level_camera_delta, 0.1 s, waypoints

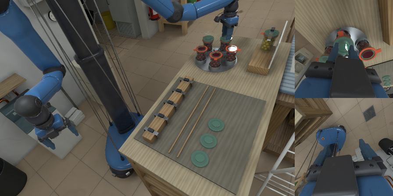R -470 584 365, 0 100 0, -86 0 -52, 94. L 372 594 973, 0 100 0, 26 0 -96, 34. Base. Camera 719, -14 73 67, 98 19 0

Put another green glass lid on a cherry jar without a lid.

R500499500 L500499499500500500522 B500500500
